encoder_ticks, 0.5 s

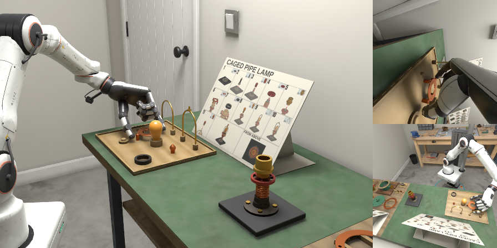R joints -75 31 90 -84 82 32, 408 503 35, 37 -59 -72, 84 54 0, 71, tips 21 4 177, 21 129 178, 9 62 106, -14 57 93, -30 55 85. Torso joints 364. Camera 477 -853 554, 5 94 -35, 100 -6 -1
1190,2398,3075,1089,2985,2416,71,21,4,177,21,129,178,9,62,106,-14,57,93,-30,55,85,364

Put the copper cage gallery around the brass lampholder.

1191,2403,3076,1090,2980,2424,66,21,8,177,21,123,178,9,62,106,-14,57,93,-30,55,85,364
